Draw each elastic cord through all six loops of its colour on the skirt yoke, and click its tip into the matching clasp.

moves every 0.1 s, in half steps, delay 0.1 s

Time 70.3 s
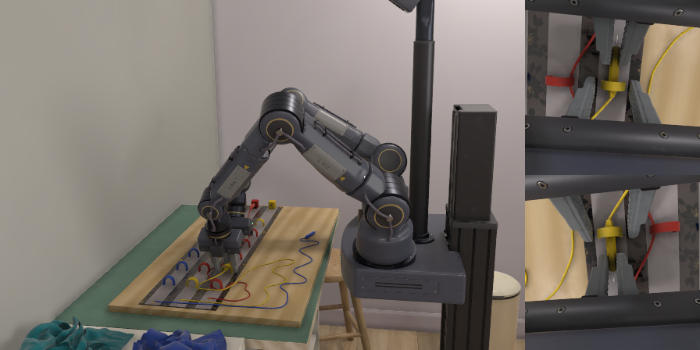C515 R473665636491593464403500523010e521565704 L472664628508592537597501478041e510553573

R511498530 L509502531
R505498513
hold
L502500500
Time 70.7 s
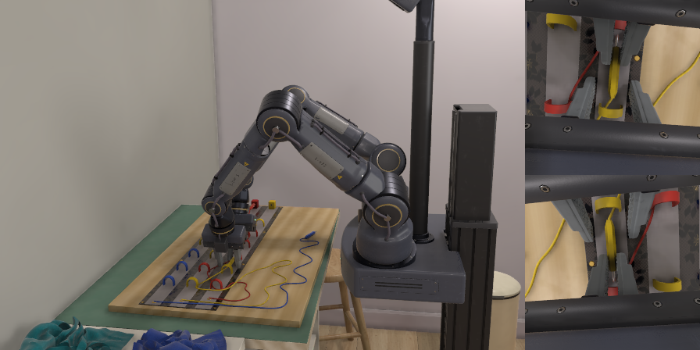C515 R475665642491593463403500523010e523563709 L473665634508593536597501478041e509553578

hold
hold
R492494502 L495492503500500500460
R482490504 L485488505
R469486509 L469484509
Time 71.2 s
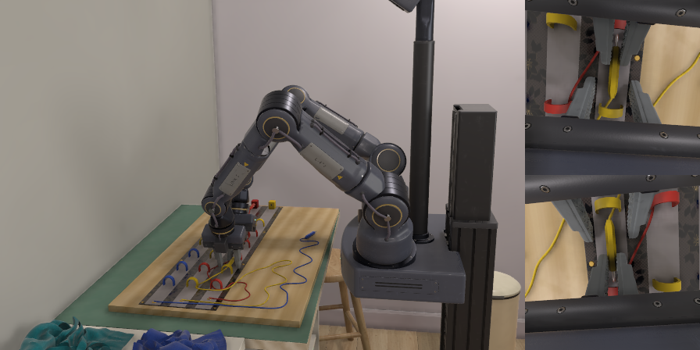C515 R474665642491593464403500523010e523564709 L473665634508593537597501478041e509553578

R457486511 L457486509
R448492513 L447492511
R448500513 L448500513
R459508511 L459508511
